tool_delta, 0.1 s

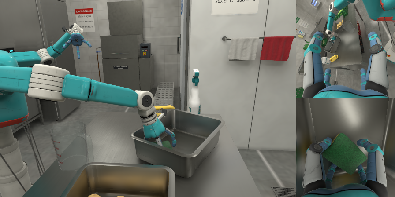R 39 432 681, 33 94 5, 14 1 -99, 91, tips 0 -51 126, 45 0 125, 0 53 125, -39 0 124. L -415 83 1229, 26 42 -87, -96 0 -28, 126, tips 0 73 123, 73 0 123, 0 -73 123, -73 0 123. Camera 463, -1 32 95, 100 3 0

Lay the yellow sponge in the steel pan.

R498500504500499500535t500467490i540500490m500533491r451500489 L500499500
